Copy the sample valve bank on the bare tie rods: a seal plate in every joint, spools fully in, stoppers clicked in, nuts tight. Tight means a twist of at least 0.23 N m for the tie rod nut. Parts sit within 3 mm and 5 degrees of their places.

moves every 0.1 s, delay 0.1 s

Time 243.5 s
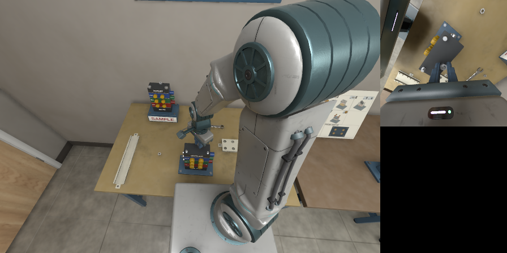C553 R509650336501600499447501585016e525520288

R500500501500560500500
R501500501500560500500
R501500501500560500500
R501500501500558500500
R501500500500549500500
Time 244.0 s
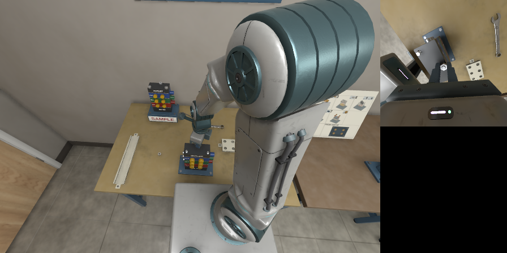C553 R510650337500600499549501587016e523520287

R500500500500538500510
R500500500500521500508
R500500500500508500500
hold
hold
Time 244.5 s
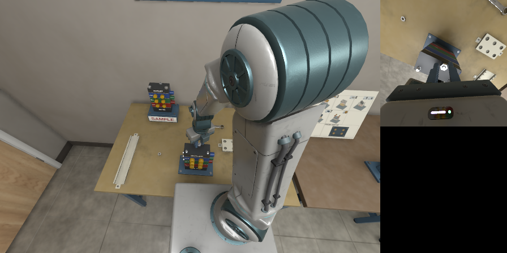C553 R510651337499600500588501548024e521521286

hold
R500500500500483500500
R500500500500465500500
R500500500500451500500
R500500499500444500500
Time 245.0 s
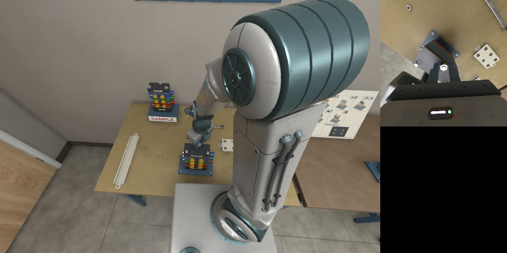C553 R509651337500600499569501573024e522521287

R500500499500441500500
R500500499500441500500
R501500500500440500500
R501500500500440500500
R501500499500440500500
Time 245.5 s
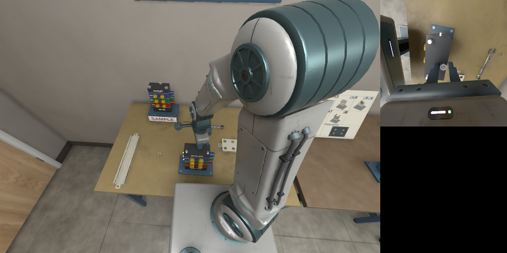C553 R510651337501600499471501596024e524520288

R500500499500440500500
R500500500500440500500
R500500500500440500500
R501500500500440500500
R501500500500440500500
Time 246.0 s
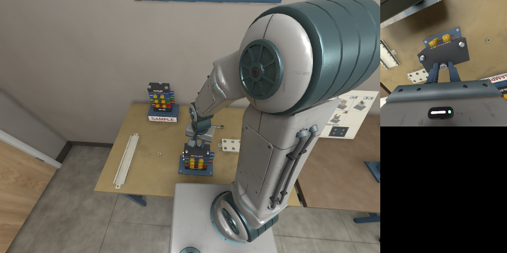C553 R510651336501600500402501520024e527520288

R501500500500440500500
R500500500500440500500
R501499500501440500500
R501499501501440500500
R501500501500441500500
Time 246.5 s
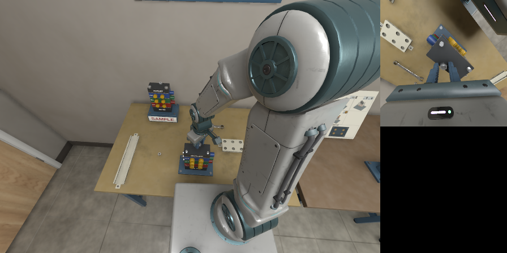C553 R510651336500600501435501424024e530520289

R500500501500440500500
R500500501500440500500
R500500500500440500500
R500500500500440500500
R500500501501442500500
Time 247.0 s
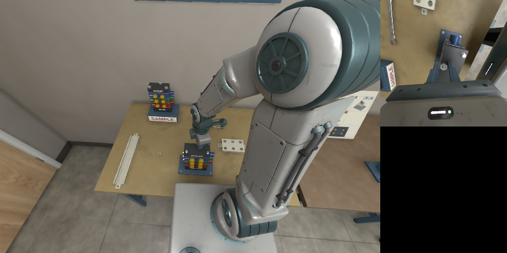C553 R510651337499600501535501406024e532520290

R500500500501451500500
R500500500500463500476
R500500500500479500500
R500500500500492500500
hold
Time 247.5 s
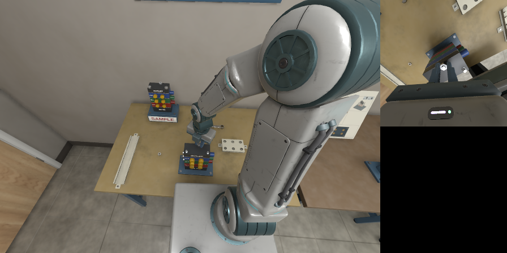C553 R510651337499600500585501448016e534520291

hold
hold
R500500500500517500500
R500500500500535500500
R500500500500549500500
R500500500500555500500
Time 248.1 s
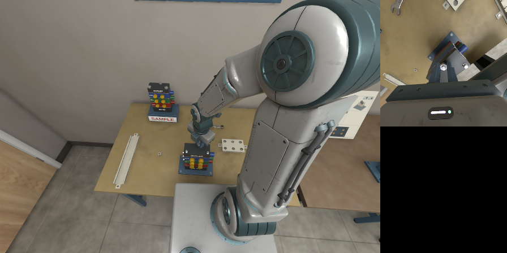C553 R510651337499600501565501424016e533520290

R500500500500559500500
R500500500500560500500
R499500500500560500500
R499500500500560500500
R499500500500560500500
